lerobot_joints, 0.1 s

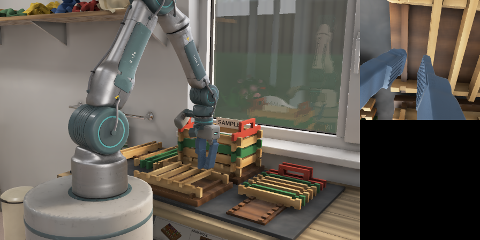R joints -11 22 127 1 30 3, 444 81 115, 1 1 -100, -12 99 1, 21. Torso joints 200. Base. Camera -356 -987 526, 54 82 -18, 84 -55 1
{"j1.pos": -10.8, "j2.pos": 22.4, "j3.pos": 126.7, "j4.pos": 0.7, "j5.pos": 30.3, "j6.pos": 3.1, "grip.pos": 23, "t1.pos": 199.8, "forward.pos": 0.0, "left.pos": 0.0, "turn_left.pos": 0.0}

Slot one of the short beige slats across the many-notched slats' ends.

{"j1.pos": -7.6, "j2.pos": 22.0, "j3.pos": 125.3, "j4.pos": 0.5, "j5.pos": 32.2, "j6.pos": 10.0, "grip.pos": 23, "t1.pos": 199.8, "forward.pos": 0.2, "left.pos": 0.1, "turn_left.pos": 0.0}
